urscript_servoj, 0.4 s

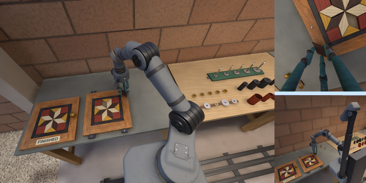R joints 28 -59 51 75 -18 67 -6, 568 153 65, -7 -3 -100, -32 95 0, 41. Torso joints 781. Base. Head -10 52. Camera 14 155 768, 61 -11 -79, -17 -99 0
servoj([0.4837, -1.0274, 0.8962, 1.3157, -0.3086, 1.1750, -0.1058])
rq_move(173)
set_torso([0.781])
set_base([0.000, 0.000, 0.0000])
set_head([-0.1731, 0.9080])

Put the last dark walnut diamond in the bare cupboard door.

servoj([0.2830, -1.0109, 0.9399, 1.2249, -0.3009, 1.2413, -0.0163])
rq_move(184)
set_head([-0.1754, 0.9066])
